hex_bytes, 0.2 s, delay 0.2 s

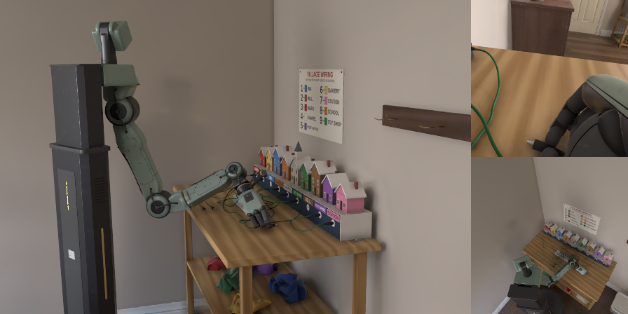R 123 607 1938, 46 89 1, 2 0 -100, 0, tips 22 42 128, 25 65 131, 8 53 77, -13 50 69. Base. Camera 613, 0 17 99, 100 2 0

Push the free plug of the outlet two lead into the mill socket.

9DE6817BD8F77AB7A4FEE7FC7E680D7FA81980D8008008008008097EE800800800
